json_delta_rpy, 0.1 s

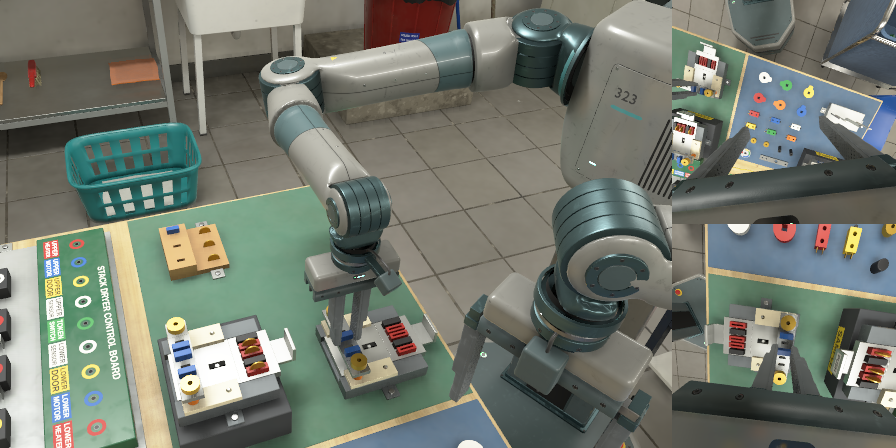R 574 -216 76, 0 0 -100, 89 -45 0, 23. L 682 93 294, 0 0 -100, 0 100 0, 128. Base. Camera 1069 154 845, -58 -48 -66, -67 74 5

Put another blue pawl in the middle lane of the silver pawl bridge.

{"right": {"grip": 0.00}}
